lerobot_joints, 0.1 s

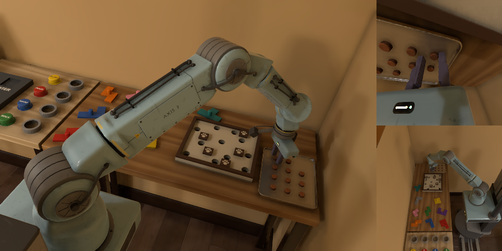R joints 38 61 -10 71 -3 58 -5, 527 -436 25, 1 1 -100, 88 47 1, 28. Torso joints 524. Base. Camera -249 -307 726, 74 16 -65, 28 -96 7
{"j1.pos": 38.3, "j2.pos": 60.8, "j3.pos": -9.6, "j4.pos": 71.0, "j5.pos": -3.4, "j6.pos": 57.7, "j7.pos": -4.7, "grip.pos": 40, "t1.pos": 524.3, "forward.pos": 0.0, "left.pos": 0.0, "turn_left.pos": 0.0}

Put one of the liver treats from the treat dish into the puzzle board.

{"j1.pos": 38.5, "j2.pos": 60.9, "j3.pos": -9.4, "j4.pos": 71.2, "j5.pos": -3.1, "j6.pos": 57.1, "j7.pos": -4.6, "grip.pos": 40, "t1.pos": 524.3, "forward.pos": 0.0, "left.pos": 0.1, "turn_left.pos": 0.0}
